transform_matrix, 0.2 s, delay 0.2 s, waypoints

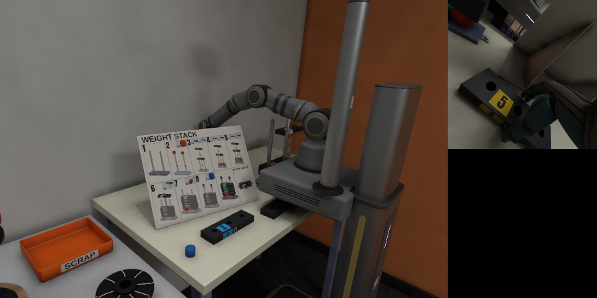R 477 109 22, 0 0 -100, -82 57 0, 69, tips 13 -1 105, 18 80 105, 4 80 105. Base. Camera -361 971 515, 64 -71 -30, -73 -68 5
matrix: -0.572 -0.820 -0.002 0.477 -0.820 0.572 0.001 0.109 0.000 0.002 -1.000 0.022; gripper: 0.069; thumb: 0.013 -0.001 0.105; index: 0.018 0.080 0.105; middle: 0.004 0.080 0.105
base: 0.000 0.000 0.000

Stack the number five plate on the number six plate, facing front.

matrix: -0.574 -0.819 0.008 0.477 -0.819 0.574 -0.001 0.108 -0.004 -0.008 -1.000 0.016; gripper: 0.067; thumb: 0.013 -0.001 0.104; index: 0.018 0.076 0.105; middle: 0.004 0.077 0.105
